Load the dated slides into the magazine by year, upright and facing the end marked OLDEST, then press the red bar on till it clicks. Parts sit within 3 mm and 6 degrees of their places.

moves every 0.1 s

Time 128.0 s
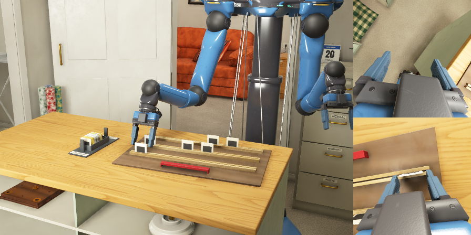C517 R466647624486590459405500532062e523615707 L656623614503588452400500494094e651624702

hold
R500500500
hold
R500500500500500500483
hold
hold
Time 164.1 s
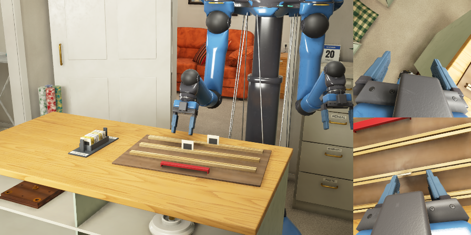C517 R508638635486590459405499532062e543623724 L656623614503588452400500494094e651624702

R518502494
R508500497
hold
hold
R499504500
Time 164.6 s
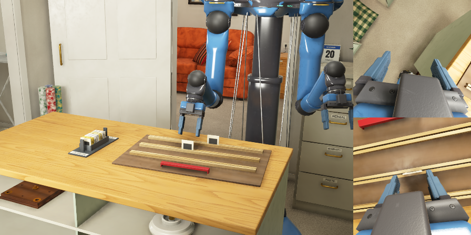C517 R513638633486590459405500532062e544623724 L656623614503588452400500494094e651624702

R499509500
R500515500
R500518500
R500515501
R500509501
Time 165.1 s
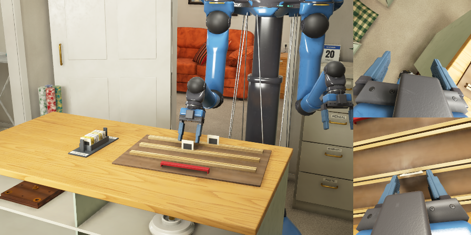C517 R513645633486590459405500532062e545624727 L656623614503588452400500494094e651624702

R500504500
hold
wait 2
R500500500500500500483
hold
hold
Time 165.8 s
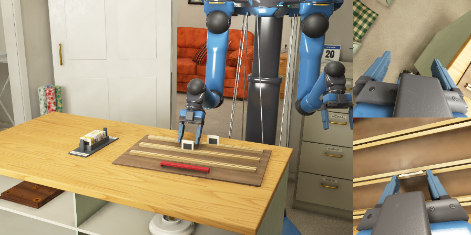C517 R513647633486590459405500532060e545624728 L656623614503588452400500494094e651624702

hold
hold
hold
R500499500500500500495
R500498500
R500494500
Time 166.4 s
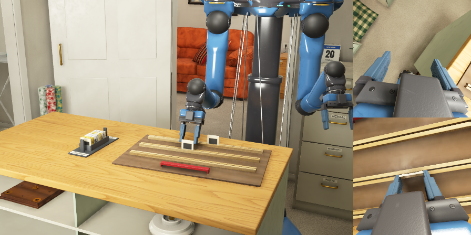C517 R513646633486590459405500532049e545624727 L656623614503588452400500494094e651624702

R500488500
R498478501
R495467502
R485467505
R470478510500500499500
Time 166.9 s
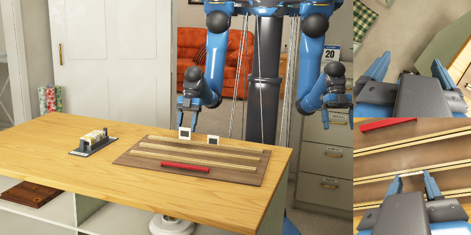C517 R508632635486590459405500532049e542623722 L656623614503588452400500494094e651624702

R457490514500501499500
R451496516499502499500
R449499517499502498500
R449500518499502498500
R449500518499502498500
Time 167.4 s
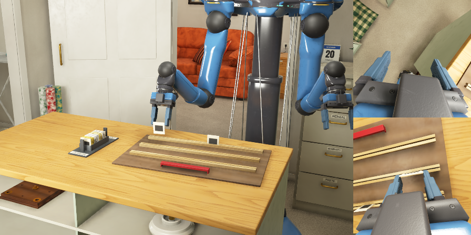C517 R480631644489590457406505534049e533621719 L656623614503588452400500494094e651624702

R449500517499502498500
R449500517499503498500
R449499517499503497500
R449499517499502497500
R449500517499502498500
